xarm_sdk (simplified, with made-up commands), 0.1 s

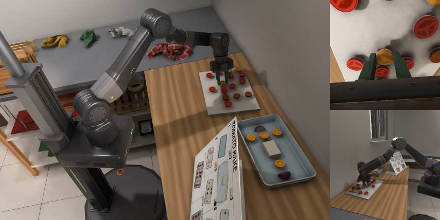R 615 370 41, 8 -25 -97, 95 31 0, 32. Base. Camera 540 -705 938, -17 69 -71, 99 11 -13
arm.set_servo_cartesian([615.4, 370.1, 40.5, -179.9, 15.0, 108.1])
arm.set_gripper_position(244)
base.move(0.0, 0.0, 0.0)

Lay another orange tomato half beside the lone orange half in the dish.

arm.set_servo_cartesian([615.5, 369.8, 63.2, -180.0, 15.0, 108.1])
arm.set_gripper_position(228)
base.move(0.0, -0.1, 0.0)
